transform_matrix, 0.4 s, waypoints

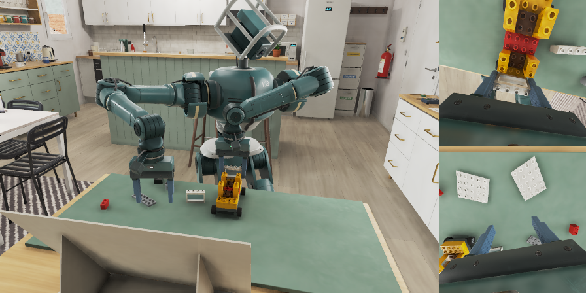R 454 -406 109, 0 0 -100, -25 -97 0, 78. L 330 -134 92, 0 2 -100, -45 -89 -2, 63. Base. Camera 1192 -432 546, -89 26 -36, 27 96 1
right matrix: 0.968 -0.253 0.003 0.454 -0.253 -0.968 -0.004 -0.406 0.004 0.004 -1.000 0.109; gripper: 0.078
left matrix: 0.893 -0.450 0.003 0.330 -0.450 -0.893 0.016 -0.134 -0.004 -0.015 -1.000 0.092; gripper: 0.063
base: 0.000 0.000 0.000

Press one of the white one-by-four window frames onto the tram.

right matrix: 0.968 -0.253 0.003 0.454 -0.253 -0.968 -0.005 -0.406 0.004 0.004 -1.000 0.109
left matrix: 0.901 -0.434 0.000 0.329 -0.434 -0.901 0.004 -0.135 -0.002 -0.004 -1.000 0.084; gripper: 0.052
